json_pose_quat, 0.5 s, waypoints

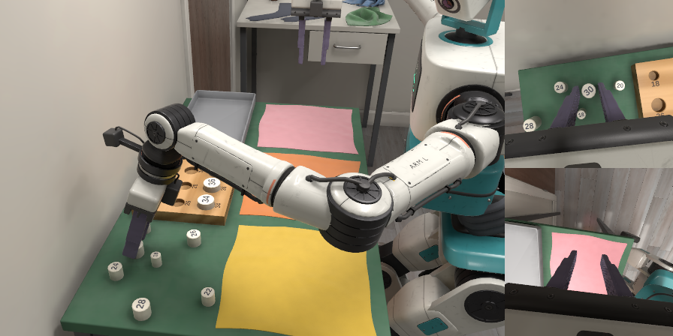R 414 -236 998, -1 9 -100, -98 -18 0, 50. L 593 460 881, 34 6 -94, 17 -98 0, 39. Base. Camera 200 1015 1468, 25 -80 -55, -95 -30 0
{"right": {"position": [0.414, -0.236, 0.998], "rotation": [0.030, -0.766, 0.641, 0.033], "gripper": 0.050}, "left": {"position": [0.593, 0.460, 0.881], "rotation": [0.016, -0.981, -0.086, -0.173], "gripper": 0.039}, "base": [0.000, 0.000, 0.000]}

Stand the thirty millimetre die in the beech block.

{"right": {"rotation": [0.030, -0.768, 0.639, 0.033]}, "left": {"position": [0.593, 0.459, 0.872], "rotation": [0.016, -0.982, -0.080, -0.172], "gripper": 0.024}}
